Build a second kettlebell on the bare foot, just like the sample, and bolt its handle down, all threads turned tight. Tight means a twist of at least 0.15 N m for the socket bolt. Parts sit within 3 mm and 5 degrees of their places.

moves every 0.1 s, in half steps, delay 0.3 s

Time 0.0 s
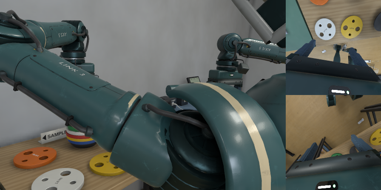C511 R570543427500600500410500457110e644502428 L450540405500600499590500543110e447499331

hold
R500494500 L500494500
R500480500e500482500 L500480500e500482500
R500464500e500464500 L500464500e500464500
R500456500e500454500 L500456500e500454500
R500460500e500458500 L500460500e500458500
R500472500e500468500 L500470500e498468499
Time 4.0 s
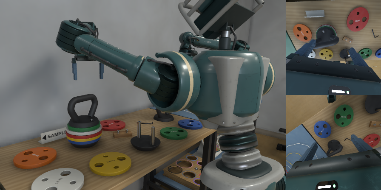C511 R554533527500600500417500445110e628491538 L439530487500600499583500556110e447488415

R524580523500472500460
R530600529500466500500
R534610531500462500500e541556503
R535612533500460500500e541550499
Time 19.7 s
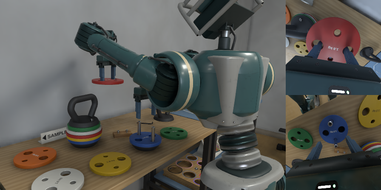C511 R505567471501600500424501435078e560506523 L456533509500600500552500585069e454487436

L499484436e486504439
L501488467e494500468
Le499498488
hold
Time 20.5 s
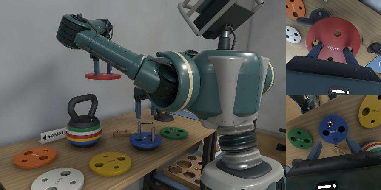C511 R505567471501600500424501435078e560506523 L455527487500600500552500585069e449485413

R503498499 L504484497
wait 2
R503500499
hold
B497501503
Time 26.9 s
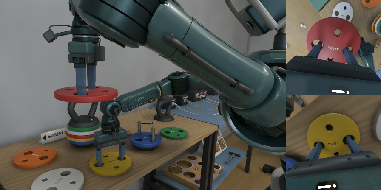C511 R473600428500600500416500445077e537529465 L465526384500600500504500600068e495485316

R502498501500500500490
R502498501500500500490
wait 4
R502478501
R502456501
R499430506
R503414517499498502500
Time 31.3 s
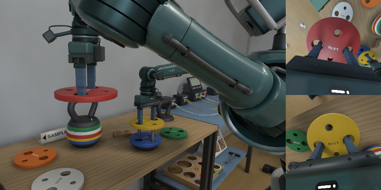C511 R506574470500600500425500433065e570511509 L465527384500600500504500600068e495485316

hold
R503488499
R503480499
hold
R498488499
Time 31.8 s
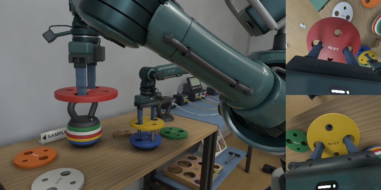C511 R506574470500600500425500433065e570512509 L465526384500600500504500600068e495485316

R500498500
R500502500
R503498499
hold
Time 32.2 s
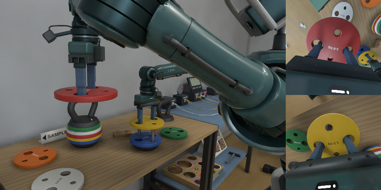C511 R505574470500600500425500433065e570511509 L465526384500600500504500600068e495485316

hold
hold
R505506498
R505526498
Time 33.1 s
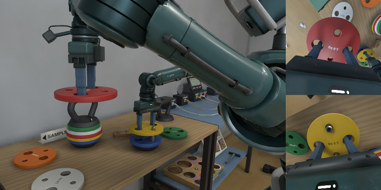C511 R505582470500600500425500434065e569515509 L465526384500600500504500600068e495485316

R505510498e498508499
R505502498e500502500
Re498500499
hold
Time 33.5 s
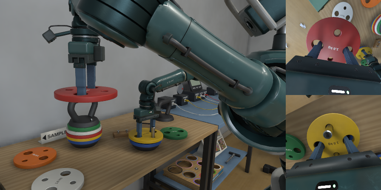C511 R505590470500600500425500434065e568518509 L465526384500600500504500600068e495485316

hold
R505506498500498500515
hold
hold
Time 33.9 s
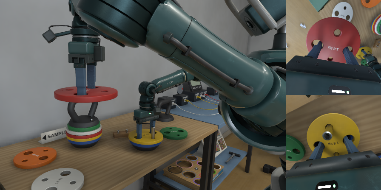C511 R505590470500600500425500434065e568519509 L465526384500600500504500600068e495484316

hold
hold
hold
hold
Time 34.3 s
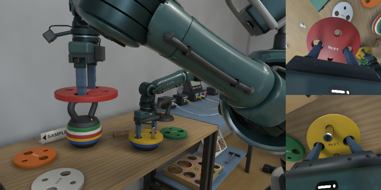C511 R505591470500600500426500433080e568519509 L465526384500600500504500600068e495484316

hold
hold
R502500501
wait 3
R500474500 L508500520500506500500
R500446500 L513516540500514500500
R500422500 L521532565500524500500
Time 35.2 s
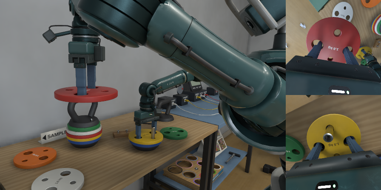C511 R505591470500600500426500433080e568519509 L465526384500600500504500600068e495484316

R506420505500502500500e508456502 L525542578500528500500
R528442528500510500500 L528548586500532500500
R556474553500518500500 L528550591500532500500
R575508572498522499500 L528548591500532500500e485512578
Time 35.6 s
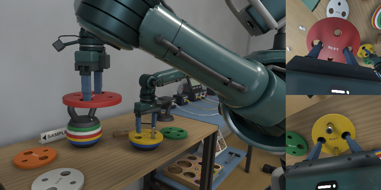C511 R505580470500600500426500433080e569515509 L467533393501600500516500599068e493485321

R586530582500526500500 L530548591502532501500e488514581
R590542584501528498500 L529550589501532503500e491518583
R589542581501528498500 L527548588501532503500e495524585
R587540580500526500500 L526550590500532500500e499528589
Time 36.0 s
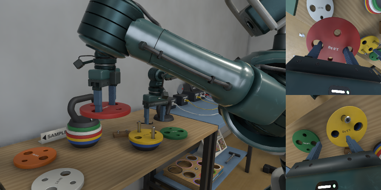C511 R517576482500600500418500443080e581512515 L473546412501600500539500592068e488489336

R581538575500524500500 L526548590500532500500e506530590
R564528560500520500500 L526546585502532501500e510532586
R546520541501514498500 L523544579502530501500e515534582
R525510522 L517532563500522500500e517526565
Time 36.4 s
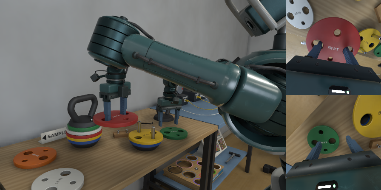C511 R535585499500600500408500461080e603516522 L478559431500600500559500581068e487494354

R510504507500502500500 L513518545502516501500e512520547
L507502522502508501500e507508522
Le502500505
L499486497
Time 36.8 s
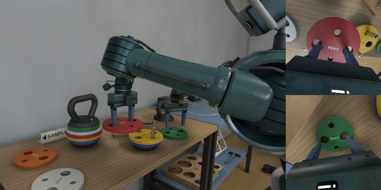C511 R543589507500600500405500468080e615518522 L482570446500600500573500568068e489502371

hold
R500498500
hold
hold
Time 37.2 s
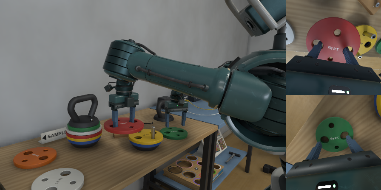C511 R543589507500600500405500469080e615518522 L483571448500600500575500566069e490504374

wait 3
L500488500
hold
L500488500
hold
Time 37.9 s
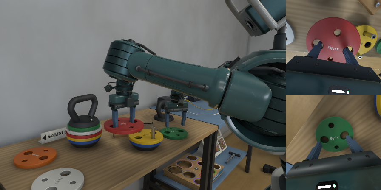C511 R543589507500600500405500469080e615518522 L483571448500600500575500566069e490504374

hold
L516496513
L530504529
L549504545500500500500
L556496553
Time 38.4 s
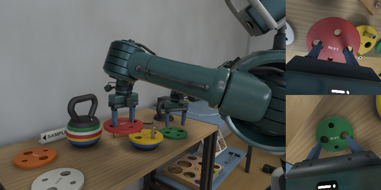C511 R543589507500600500405500469080e615518522 L482571448500600500575500566069e490504374

L564490560e537498559
L562488559e541498561
L554488552e538502553
L546488541e531506540
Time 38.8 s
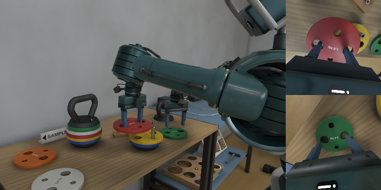C511 R543589507500600500405500469080e615518522 L492573458500600500575500566069e494506382

L534490531e527500532
L523490521e519498521
L512496511e510502512
L505502503e504502509
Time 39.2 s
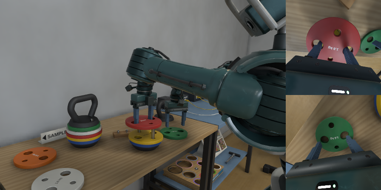C511 R543589507500600500405500469080e615518522 L503573468500600500575500566069e502507393

L500506500e502502505
L501504498e500502504
L503500499e498502499
hold
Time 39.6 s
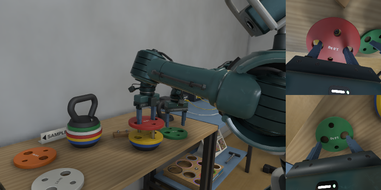C511 R543589507500600500405500469080e615518522 L505575471500600500575500566069e505508396

hold
hold
L500504500
L502522501
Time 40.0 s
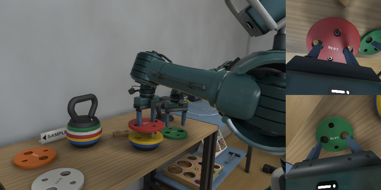C511 R543589507500600500405500469080e615518522 L505577470500600500575500566069e504510396

L503532499
L503528499
L503520499
L502512501
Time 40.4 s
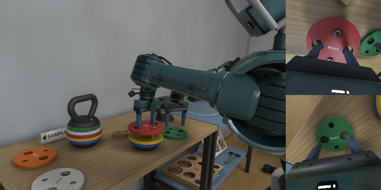C511 R543589507500600500405500469080e615518522 L505582471500600500575500566069e504511397

L502506501
L502504501
hold
hold
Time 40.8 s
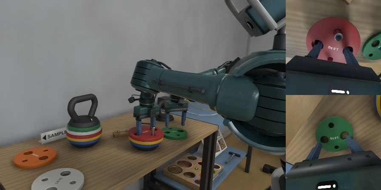C511 R543589507500600500405500469080e615518522 L505587471500600500575500566069e505515397

hold
hold
L503514499500498500515
hold
L501510498500500500500
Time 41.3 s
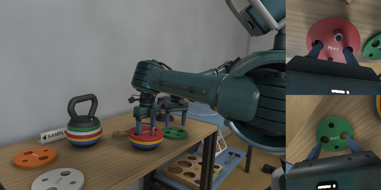C511 R543589507500600500405500469080e615518522 L505587471500600500575500566069e505516397

hold
hold
hold
hold
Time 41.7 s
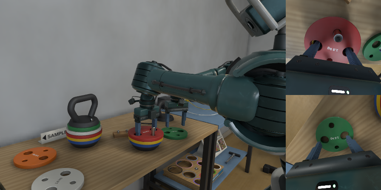C511 R543589507500600500405500469080e615518522 L505589471500600500575500567084e505517398

hold
L498502499
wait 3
L500476500
L498448499
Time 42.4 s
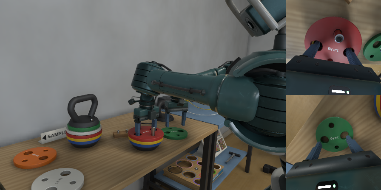C511 R543589507500600500405500469080e615518522 L505589470500600500575500567084e505517397

L494426495500498500500
L486428484500496500500e488452480
L458460454500486500500e466460456
L429498423500478500500
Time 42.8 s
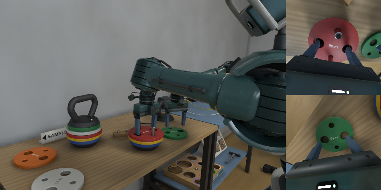C511 R543589507500600500405500469080e615518522 L505582470500600500574500567084e504514397

L413520406498474499500
L413522406498474499500
L413522406500474500500
L414522405500474500500
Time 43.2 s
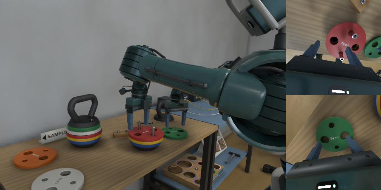C511 R543589507500600500405500469080e615518522 L494577459500600500566500575084e498506388

L414522405500472500500
L413522406498472499500e477502421
L413522406498474499500e483504428
L412520408500474500500e485510432
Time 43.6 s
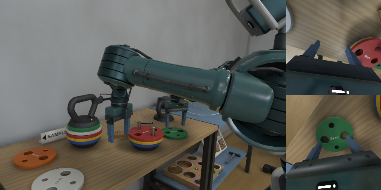C511 R543589507500600500405500469080e615518522 L476581439500600500551500586084e488507369

L413522406500474500500e489512434
L413522406499474502500
L416520410499474502500
L421520413500474500500
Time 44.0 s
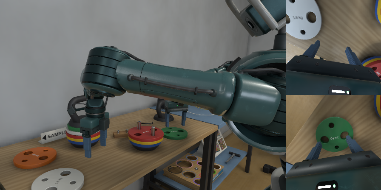C511 R543589507500600500405500469080e615518522 L458586420500600500533500594084e483509354

L437516430500480500500
L455510452500488500500
L478504477499494502500
hold
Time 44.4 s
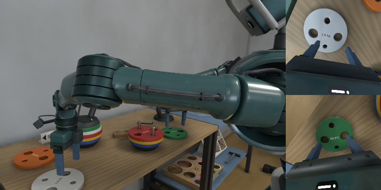C511 R543589507500600500405500469080e615518522 L442590401500600501515499599084e482512343

L500500500
hold
hold
hold
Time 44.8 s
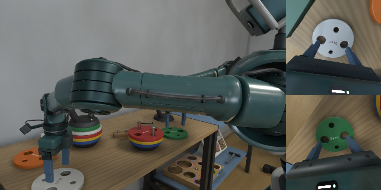C511 R543589507500600500405500469080e615518522 L437591396500600500511500599084e482514340

hold
L501500503
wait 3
L498516499500500500493
L498530499
L501538498
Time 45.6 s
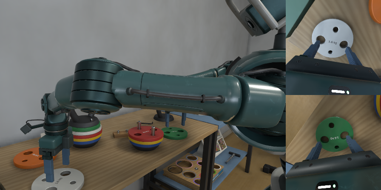C511 R543589507500600500405500469080e615518522 L438591397499600500511500599084e482514340

L501536498500498500500
L500532500
L500526500
L500514500
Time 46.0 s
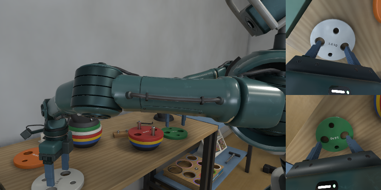C511 R543589507500600500405500469080e615518522 L437596397499600500511500599077e482516341

hold
hold
L500500500500500500460
L500500500500500500460
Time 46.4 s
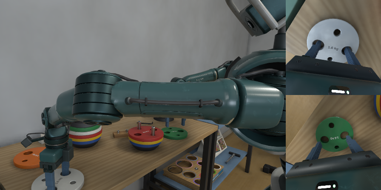C511 R543589507500600500405500469080e615518522 L437601396500600500510500599077e482519342

L500500500500500500460
L500500500500500500460
L499500502500500500490
L499500502500500500490
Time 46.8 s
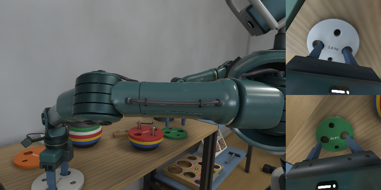C511 R543589507500600500405500469080e615518522 L437601396499600500511500599063e482519342

L499500502500500500490
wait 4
L499476502
L503454504
L510430516502504501500
L524420532502512501500e503452504
L545424557502522501500
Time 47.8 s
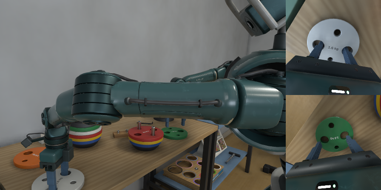C511 R542589507500600500405500469080e615518522 L438600396500600499511501599063e482519342

L565438576500530500500
L575452586500534500500
L576458588500534500500
L576458588502536501500
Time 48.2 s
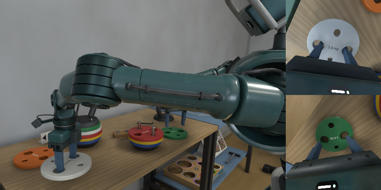C511 R543589507500600500405500469080e615518522 L444588404500600500522500598063e482511342

L576458588502536501500
L574458585500534500500e515482564
L575460586500534500500e519482568
L573460582500532500500e522486567
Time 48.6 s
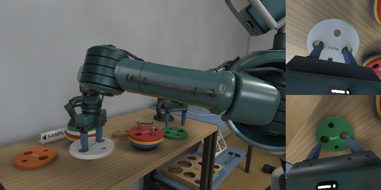C511 R543589507500600500405500469080e615518522 L460581423500600500546500589063e483508352

L570462578502532501500e524488568
L555466564502526501500e522490554
L540474545500518500500e518492539
L520482522e511494519
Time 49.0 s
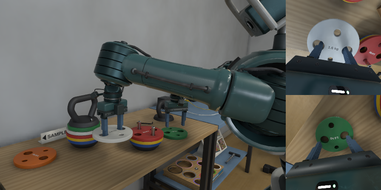C511 R543589507500600500405500469080e615518522 L475575440500600499566500575063e487505366

Le504496506
L499490497502500501500
hold
hold
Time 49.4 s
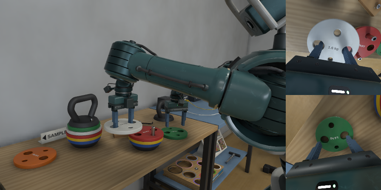C511 R543589507500600500405500469080e615518522 L482572449500600500574500567063e491504375

hold
hold
hold
L503488499
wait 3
L516494513
L532498530500502500500
